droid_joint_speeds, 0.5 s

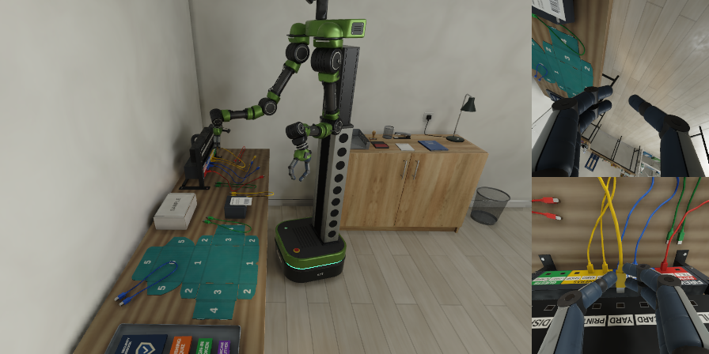R joints -9 27 65 -39 -101 -72, 627 -202 982, 7 -1 -100, 20 98 1, 8, tips 0 -13 145, 12 11 146, -12 13 147. L joints 33 -23 128 -28 -111 -35, 281 428 1020, 33 34 -88, -94 6 -33, 22, tips 0 20 146, 12 -19 147, -12 -19 147. Torso joints 805. Base. Camera 734 1659 1706, -20 -86 -46, -97 23 -1

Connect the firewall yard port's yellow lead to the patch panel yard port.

[0.07, 0.09, -0.12, 0.10, 0.09, -0.07, 1.00, 0.000, 0.000, 0.000, 0.000, 0.000, 0.000, 0.000, 0.000, 0.000, 0.00, 0.00, 0.00, 0.00, 0.00, 0.00, 0.83, 0.000, 0.000, 0.000, 0.000, 0.000, 0.000, 0.000, 0.000, 0.000, 0.000, 0.000, 0.000, 0.000]
